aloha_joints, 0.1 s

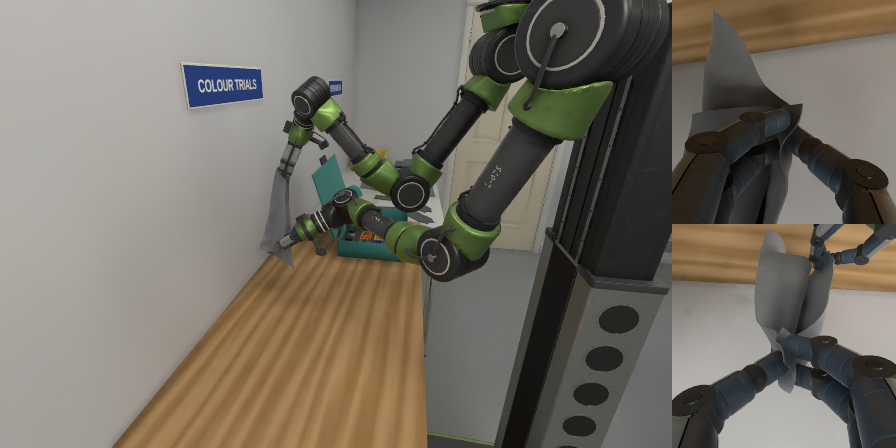R joints -11 26 114 -47 -110 -107, 621 -201 1252, 40 2 -92, -14 99 -4, 0, tips 0 -5 141, 12 8 144, -12 7 144. L joints -46 17 77 -61 -72 -38, 622 -139 1049, 75 -32 -58, 40 92 0, 0, tips 0 6 146, 12 -4 147, -12 -3 148. Torso joints 799. Base. Camera 283 736 1494, 19 -90 -38, -98 -20 0
[-0.796, 0.301, 1.339, -1.058, -1.263, -0.671, 0.00, 0.000, 0.006, 0.146, 0.012, -0.004, 0.147, -0.012, -0.003, 0.148, -0.197, 0.447, 1.990, -0.824, -1.918, -1.874, 0.00, 0.000, -0.005, 0.141, 0.012, 0.008, 0.144, -0.012, 0.007, 0.144, 0.799, 0.000, 0.000, 0.000]

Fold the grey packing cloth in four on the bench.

[-0.749, 0.221, 1.491, -0.984, -1.221, -0.824, 0.00, 0.000, -0.016, 0.133, 0.012, 0.013, 0.138, -0.012, 0.016, 0.137, -0.202, 0.431, 2.021, -0.805, -1.905, -1.953, 0.00, 0.000, 0.007, 0.135, 0.012, -0.002, 0.140, -0.012, -0.002, 0.140, 0.799, 0.000, 0.000, 0.000]
